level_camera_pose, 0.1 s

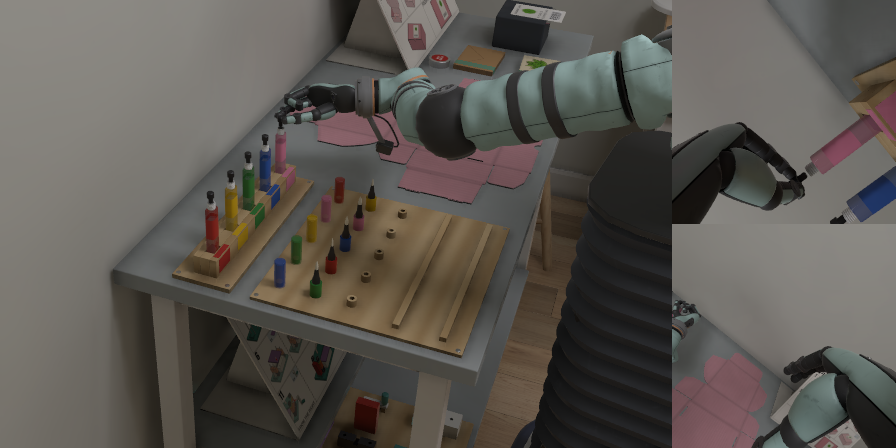R 302 342 1407, 0 100 0, -87 0 50, 81, tips 13 -10 103, 18 89 104, 3 90 105. L -49 636 1247, -80 15 -59, 60 6 -80, 0, tips 13 -30 105, 14 -48 106, 6 -37 57. Base. Camera 765, 3 56 83, 100 -5 0
R576585602500600500413500550081t500500500i500500500m500500500 L488659562420515441560506420000t500500500i500500500m500500500 B500500500

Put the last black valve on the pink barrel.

L488660562t501494498i501505498
